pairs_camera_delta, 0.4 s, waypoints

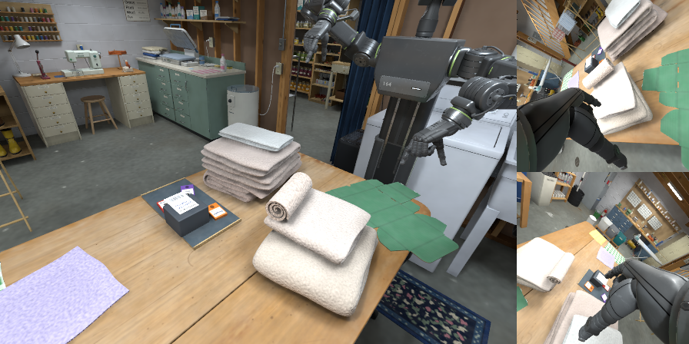R 195 -384 857, -3 86 51, -70 34 -63, 61, tips 13 -11 103, 13 89 104, 5 37 63, -8 34 56, -18 33 50. L 450 -28 692, 5 95 32, 97 3 -23, 61, tips 13 11 103, 13 -89 104, 5 -37 63, -8 -33 56, -18 -32 50. Base. Camera 654, 3 -86 -51

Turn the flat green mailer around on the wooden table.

R: position x=+0 y=+0 z=+0 rotation rx=+0.1 ry=+0.0 rz=+0.0 grip=-1 thumb thumb_x=+0 thumb_y=+0 thumb_z=+0 index index_x=+0 index_y=+0 index_z=+0 middle middle_x=+0 middle_y=-1 middle_z=+0 ring ring_x=+0 ring_y=+0 ring_z=+0 little little_x=+0 little_y=+0 little_z=+0 | L: position x=-81 y=+103 z=+140 rotation rx=+10.3 ry=-2.4 rz=+17.4 thumb thumb_x=+0 thumb_y=+0 thumb_z=+0 index index_x=+0 index_y=+0 index_z=+0 middle middle_x=+0 middle_y=+1 middle_z=+0 ring ring_x=+0 ring_y=+0 ring_z=+0 little little_x=+0 little_y=+0 little_z=+0 | base forward=+0 left=+0 turn_left=+0.0
